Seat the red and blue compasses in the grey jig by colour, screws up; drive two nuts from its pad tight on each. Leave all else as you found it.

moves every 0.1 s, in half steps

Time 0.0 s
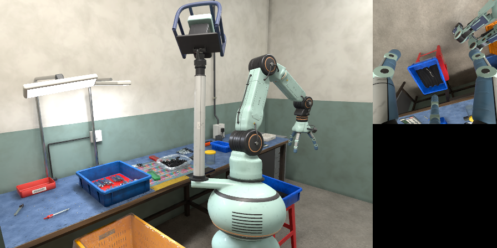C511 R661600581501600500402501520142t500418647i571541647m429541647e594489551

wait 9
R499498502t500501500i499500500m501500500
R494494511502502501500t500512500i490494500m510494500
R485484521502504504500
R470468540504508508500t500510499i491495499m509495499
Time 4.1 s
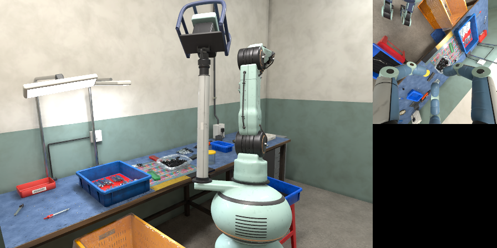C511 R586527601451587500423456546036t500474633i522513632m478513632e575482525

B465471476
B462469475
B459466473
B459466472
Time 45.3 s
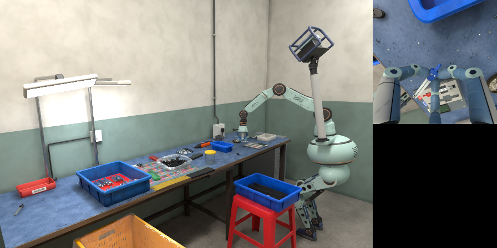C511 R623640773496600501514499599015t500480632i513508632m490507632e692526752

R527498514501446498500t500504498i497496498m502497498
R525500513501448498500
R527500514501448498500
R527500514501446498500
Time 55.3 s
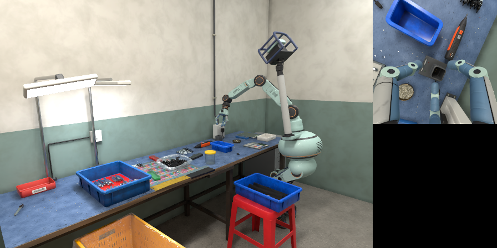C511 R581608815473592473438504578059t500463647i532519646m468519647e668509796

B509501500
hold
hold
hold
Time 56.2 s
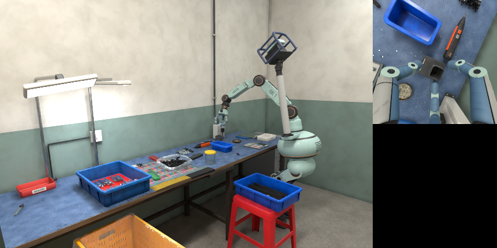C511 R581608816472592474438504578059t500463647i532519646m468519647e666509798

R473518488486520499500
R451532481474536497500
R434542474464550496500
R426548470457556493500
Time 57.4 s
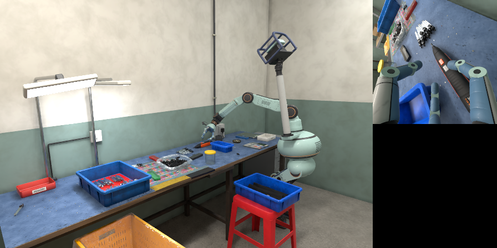C511 R541635799444562446536578552059t500463647i532519646m468519647e643548804

R477524494475522495500
R490512497487512497500
hold
R500500500
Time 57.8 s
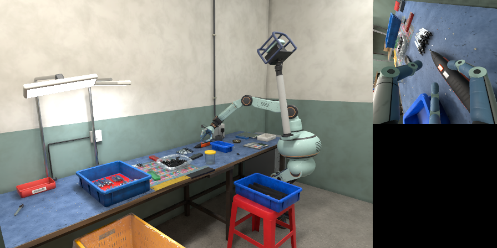C511 R538638798439557445543582538059t500463647i532519646m468519647e641553804

R500502500
hold
hold
hold
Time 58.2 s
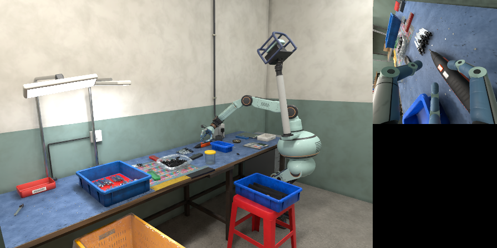C511 R538638798439557445543582538059t500463647i532519646m468519647e641553804

R497520500
R496540502
R496548502
R499544502
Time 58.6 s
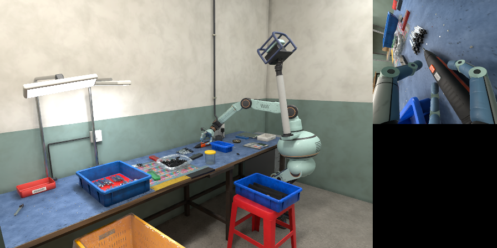C511 R537647799440557445543582538059t500463647i532519646m468519647e640559804

R500538500
R500528500
R500516500
hold
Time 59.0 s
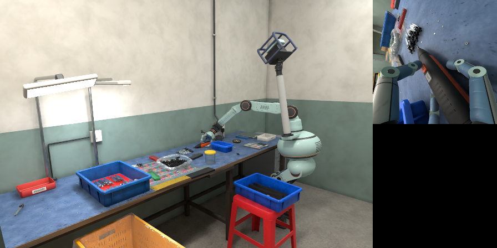C511 R537651799439557445542582539057t500463647i532516646m468517646e639564805

hold
R498504499500498500500i501503501m500502501
Ri501504501m500503501
hold
Rt500505500i496501501m505500500
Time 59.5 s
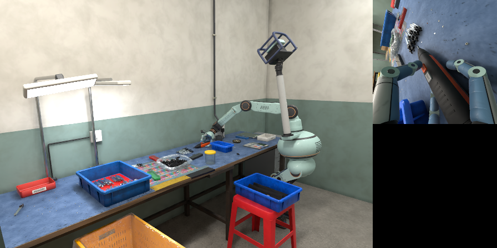C511 R537651799440557445542582539057t500463647i532517646m468517647e639565805

Ri496500501m505499500
Rt500505500i496499500m505499500
Rt500500499i495499500m505498500
Rt500499500i495498500m505498500
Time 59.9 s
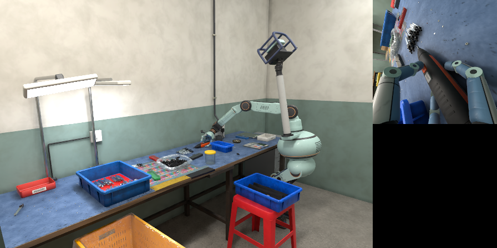C511 R537651799440557445542582539049t500465647i527515647m473515647e639565805

Rm501500500
Ri495498500
R498504499t500507498i493497497m509496497
Rt500513496i486492494m517491494
Rt500518494i480489490m523488490
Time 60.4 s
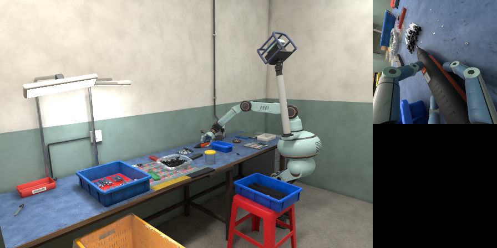C511 R537652799440557445542582539044t500466646i524513646m474514646e639565805

hold
R501504498t500515495
R501502498
R500488500
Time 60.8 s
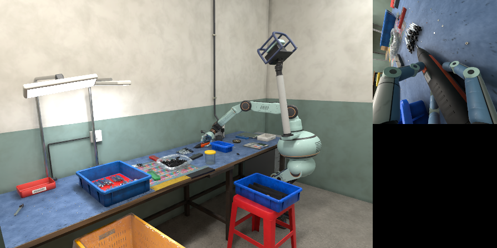C511 R537652799440557445542582539042t500468646i524512646m475513646e639565805

R501468498i480491490
R516436493501498493500t500510497i479491490m522490490
R537414484503494484500i478491490
R565404478506490474500m523490489
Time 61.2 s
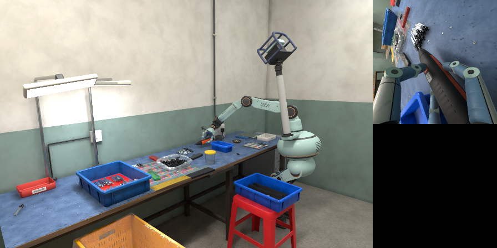C511 R541640797444561444546579540039t500472645i524512646m475513646e641552804

R590406476508488465500m523491489
R610418479510488456500i478492489
R622434484514490452500
R624446494519494451500i477492489
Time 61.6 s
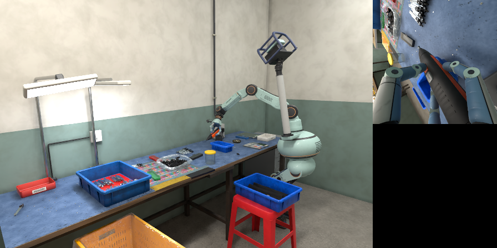C511 R564624793468578447563560550039t500472645i524513646m475513646e651526799

R627450501523496454500t500508497m523491489
R629456510524498455500i477492489m524492489
R631460517528502456500i477493489
R630464524531504456500i477493490
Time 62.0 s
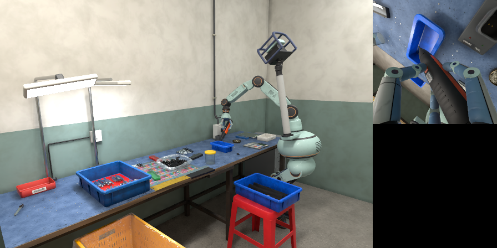C511 R593615795495592462577528557039t500472645i524513646m475513646e663509793

R631468530534504458500i477494490
R627476535536504460500m524493490
R625480541540506461500
R621482548543506460500t500507498i477494490
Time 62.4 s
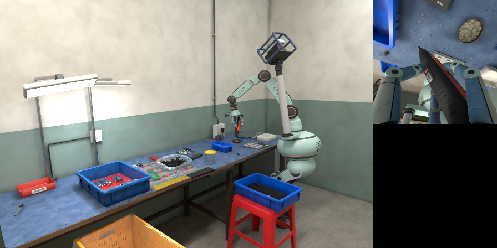C511 R622610804521597488583489555039t500473644i524513646m475514646e675498788

R616484554546506463500m524493489
R605484555545504467500
R586484547540502473500t500506498i476495490
R560486537532500480500
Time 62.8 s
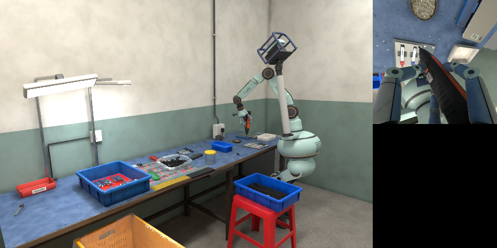C511 R645607816542589516579456543039t500473645i524513646m475514646e681494786

R535490524523500488500
R515494510i476495489m524494489
Rt500505498
R502498501
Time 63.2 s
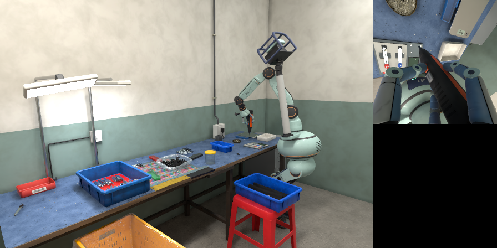C511 R649605819546585524576448538039t500473645i524513646m475514646e682493785

R500498500501500498500
Rt500505499
R500500500m525495489
Rt500504499
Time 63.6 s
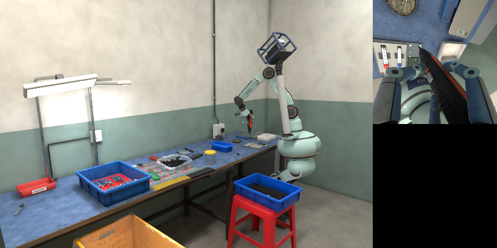C511 R649605819547585525576447538039t500473645i524513646m475514646e681494785

Rt500502500i477496491m523496491
Rt500499500i481497493m519497493
Rt500498500i484498494m516498494
Rt500498501i486498495m514498495
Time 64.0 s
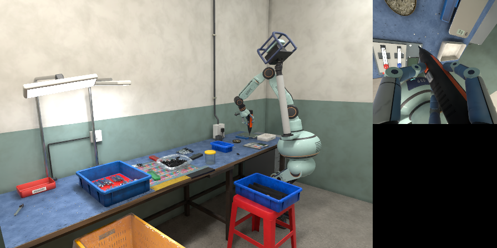C511 R650606819547585525576447538041t500471645i524513646m475514647e681494785

Rt500498501i488499496m513498496
Ri489499496m511499496
Ri490499497m511499497
Rm510499497
Ri491499497
Rt500499500m509499497
hold
B498500500
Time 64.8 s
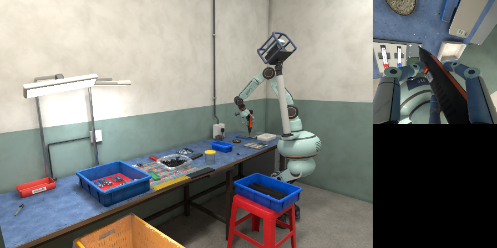C511 R650606819547585525576447538044t500468646i525514647m474514647e681494785

Ri492499497 B490499500
Rt500503499i494497498m507497498 B476496500
B461494500
Ri493498498 B450493499
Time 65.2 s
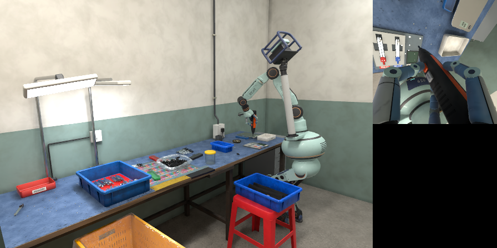C511 R659606812547585524576447538043t500468646i526512646m474513647e689494779

B446493499
B447493499
B454493500
Ri492499498 B466495500
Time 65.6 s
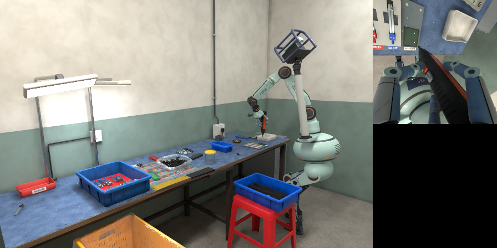C511 R677605797547585525576447538043t500468646i525513646m474513647e707494764

Rt500502500m507499498 B481497500
hold
Rm508499498
hold
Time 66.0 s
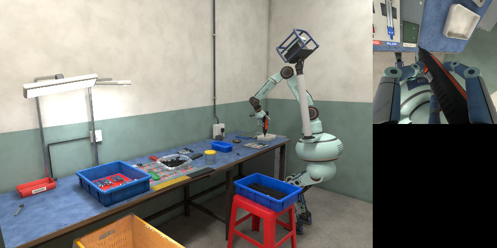C511 R678606796547585525576447538043t500468646i525513647m474513647e710494761

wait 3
Rm508499497
Rt500501499i492499497
hold
hold
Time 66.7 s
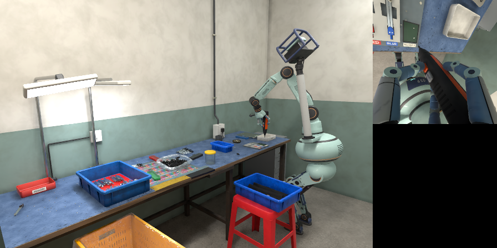C511 R679606795547585525576447538043t500468646i525513646m474513646e710494761

R502516501t500501500i492500498
R502536504
R502542504m508499498
R502540501
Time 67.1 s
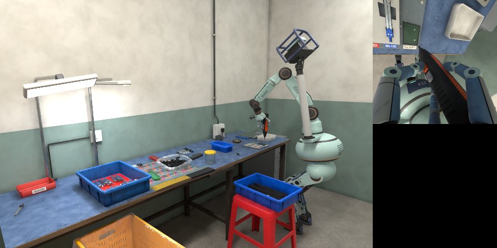C511 R679612796547585524576447538044t500468646i525513646m474513646e707496763

R503522500
R500508500
hold
hold
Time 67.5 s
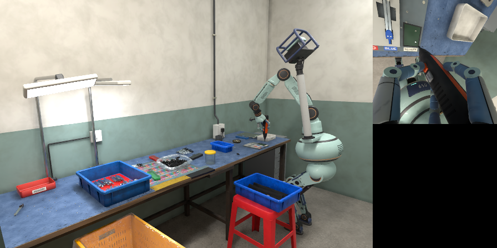C511 R679615796547585525576447538044t500468646i525513646m474513647e705497764

hold
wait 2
R494506501498502499500m509499497
R490516502497504497500
R492520504498504499500
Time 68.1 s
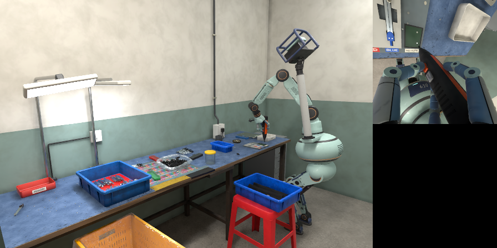C511 R678618796548585523576447537044t500468646i525513646m474514646e703499765

R496518502m508500498
R498510499500502500500
hold
hold
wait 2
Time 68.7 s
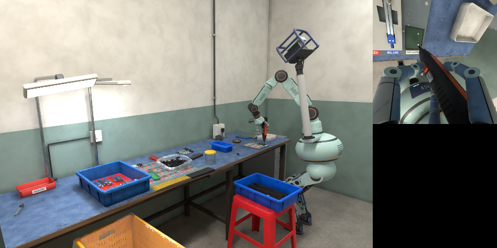C511 R678620796548585522577447536044t500468646i525513647m474514647e701501766

R499504502m509499497
R499508502
R499510502
R500508500m508499498
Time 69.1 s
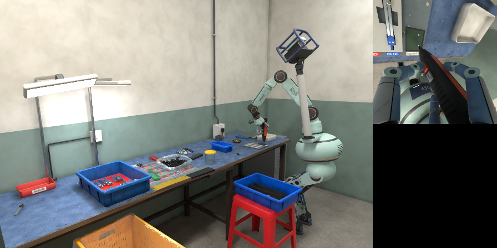C511 R677622797548585522577447536044t500468646i525513647m474514646e700502766

R500506500
hold
R500500500m509499497
R500496500
R498484499t500500501
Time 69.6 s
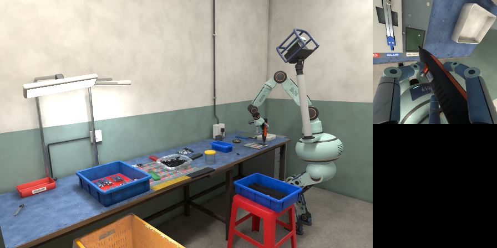C511 R677623797548585522577447536044t500468646i525513647m474514647e699502766

R494472495
R474474478t500501500m508499498
R449484461t500501499
R433492450
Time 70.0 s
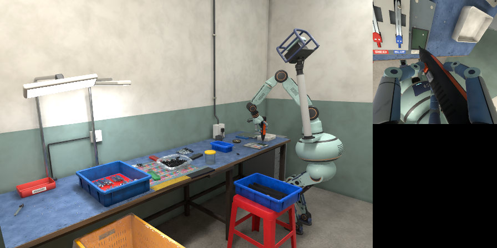C511 R672618792548585522577447536044t500468646i525514647m474514647e699501764

R428496446i491499497m509499497
R428496446
R431498448
R448506460500502500500i492500498m508499498
